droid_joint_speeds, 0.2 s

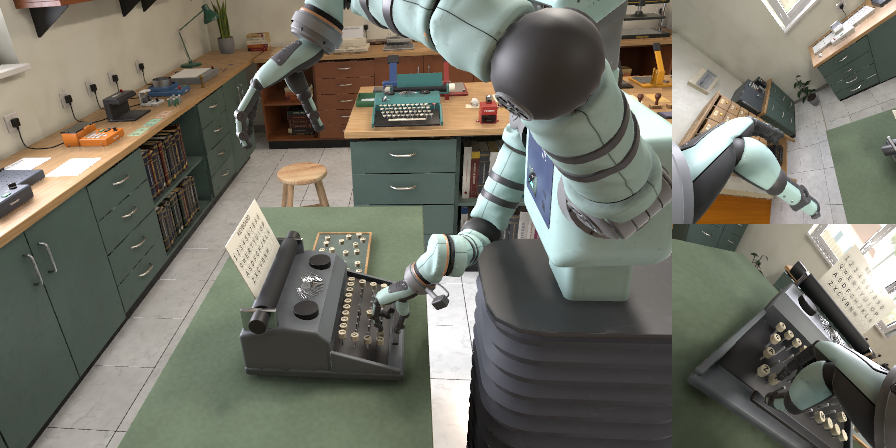R joints 22 1 -57 108 22 -127 109, 349 39 67, 7 0 -100, 99 -12 7, 12, tips 13 22 105, 13 56 106, 5 37 63. L joints 138 72 -99 97 134 -115 115, 469 241 544, 0 0 -100, -87 -50 0, 81, tips 13 10 103, 18 -89 104, 3 -90 105. Torso joints 321. Base. Camera 306 888 746, 14 -88 -46, -99 -12 -7

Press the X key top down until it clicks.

[0.02, 0.06, -0.07, -0.10, -0.05, 0.16, 0.04, 0.85, 0.000, 0.000, 0.000, 0.000, 0.000, 0.000, 0.000, 0.000, 0.000, 0.01, -0.01, 0.00, -0.02, 0.01, -0.01, -0.01, 0.00, 0.000, 0.000, 0.000, 0.000, 0.000, 0.000, 0.000, 0.000, 0.000, -0.005, 0.000, 0.000, 0.00]
